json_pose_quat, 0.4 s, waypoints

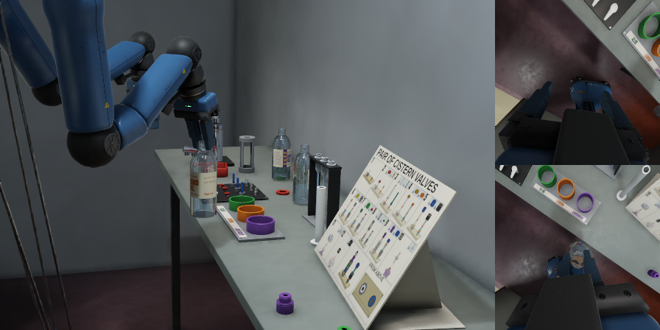R 460 -122 1088, 33 8 -94, 25 -97 1, 25. L 574 277 1073, 0 0 -100, 0 -100 0, 94. Base. Camera -526 -1260 1383, 69 69 -23, 71 -70 2
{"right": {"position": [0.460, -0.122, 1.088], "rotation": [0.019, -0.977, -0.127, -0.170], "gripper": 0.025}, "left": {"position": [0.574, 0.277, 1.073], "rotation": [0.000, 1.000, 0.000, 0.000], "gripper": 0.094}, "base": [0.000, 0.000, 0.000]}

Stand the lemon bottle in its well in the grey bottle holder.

{"right": {"gripper": 0.017}, "left": {"position": [0.575, 0.277, 1.073]}, "base": [0.071, 0.072, -0.130]}
